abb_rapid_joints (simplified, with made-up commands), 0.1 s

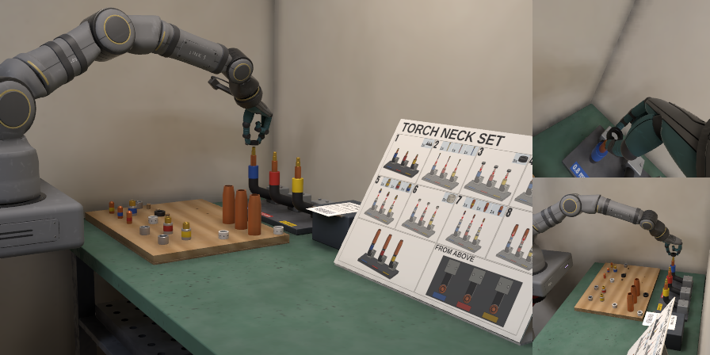R joints -20 55 -16 54 37 37 -13, 678 194 178, -4 26 -97, 98 18 0, 11, tips 14 22 104, 13 55 105, 5 37 55. Torso joints 570. Base. Camera -169 -1265 396, 51 84 -18, 86 -52 1
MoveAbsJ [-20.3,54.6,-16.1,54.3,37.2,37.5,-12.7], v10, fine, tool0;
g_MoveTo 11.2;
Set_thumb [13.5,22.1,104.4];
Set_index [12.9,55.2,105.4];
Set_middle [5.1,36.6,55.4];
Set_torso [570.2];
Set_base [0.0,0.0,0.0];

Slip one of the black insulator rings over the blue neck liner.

MoveAbsJ [-20.1,55.2,-15.7,54.4,37.5,36.8,-13.2], v30, fine, tool0;
g_MoveTo 0.0;
Set_thumb [13.5,27.1,103.3];
Set_index [13.5,50.5,104.3];
Set_middle [5.1,36.7,55.7];
